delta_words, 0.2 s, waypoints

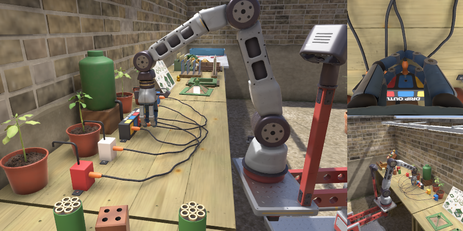R -98 363 956, 4 100 0, -15 0 -99, 0, tips 18 -7 148, 18 6 148, -18 11 146, -18 -12 146. Base. Camera 409, 0 33 95, 100 1 0

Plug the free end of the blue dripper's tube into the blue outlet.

R left 3 up 1 tipright 1t500532479i500456466m500459472r500541472 B500500500
